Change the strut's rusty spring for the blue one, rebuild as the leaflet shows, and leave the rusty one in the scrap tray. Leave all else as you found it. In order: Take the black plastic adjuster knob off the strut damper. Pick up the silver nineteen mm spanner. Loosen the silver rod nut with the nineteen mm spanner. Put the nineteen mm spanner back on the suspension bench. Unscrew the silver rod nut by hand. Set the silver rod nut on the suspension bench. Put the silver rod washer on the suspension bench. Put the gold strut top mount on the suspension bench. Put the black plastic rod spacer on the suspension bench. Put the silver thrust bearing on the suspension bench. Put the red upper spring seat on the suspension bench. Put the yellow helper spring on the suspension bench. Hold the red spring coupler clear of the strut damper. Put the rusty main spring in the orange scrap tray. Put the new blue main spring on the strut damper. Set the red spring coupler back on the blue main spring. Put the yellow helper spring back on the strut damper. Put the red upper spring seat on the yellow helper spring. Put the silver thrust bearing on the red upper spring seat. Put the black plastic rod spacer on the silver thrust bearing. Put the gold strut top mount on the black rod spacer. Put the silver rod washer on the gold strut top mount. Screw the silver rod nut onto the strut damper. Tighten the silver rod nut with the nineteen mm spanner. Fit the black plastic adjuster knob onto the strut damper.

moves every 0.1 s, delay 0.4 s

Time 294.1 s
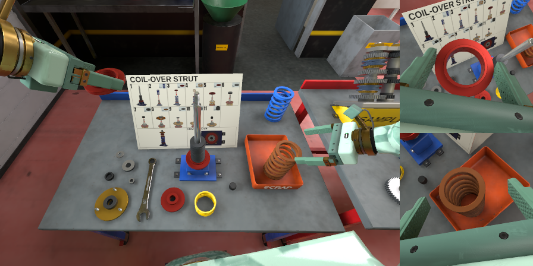C553 R580612324441571539555500584110e638536248 L452555326541570558582500443081e372522252 E490553

R518498552501513500500
R519499552501513500500
R519499552500514499500
R518499550500513499500e485506533
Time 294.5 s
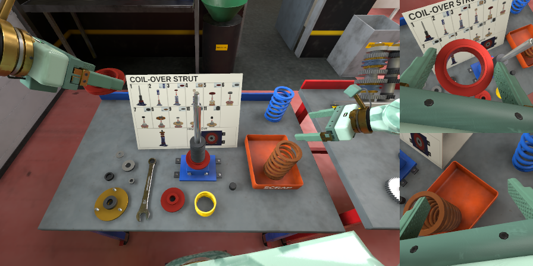C553 R586612342447571546566501575110e637538256 L452555326540571558582500443081e372522252 E490553

R516499545501512500500
R511503533501509500500
R506510521501506499500
R502516513
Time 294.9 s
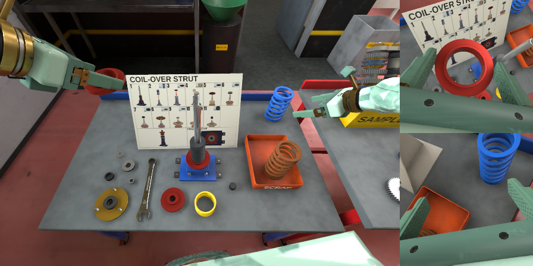C553 R594611364456571555579501561110e632543269 L452555326540571558582500443081e372522252 E490553

R500517508
R499511503
R500503500
hold
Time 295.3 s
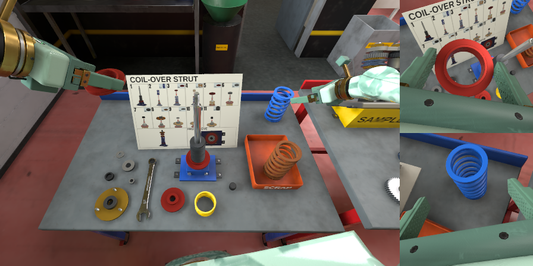C553 R598613379464571561586501551110e627546279 L452556326540571558582500443081e372522252 E490553

hold
hold
hold
R501499500
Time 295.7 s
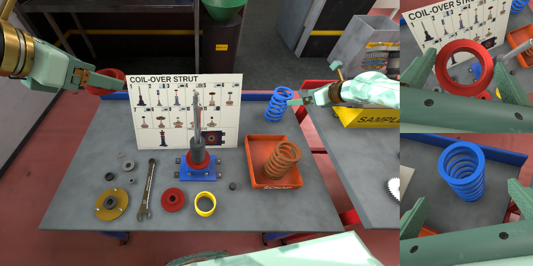C553 R598618381465570562587500550110e625549282 L452556326541571558582500443081e372522252 E490553

hold
hold
R494505509
R488510518
R483515525
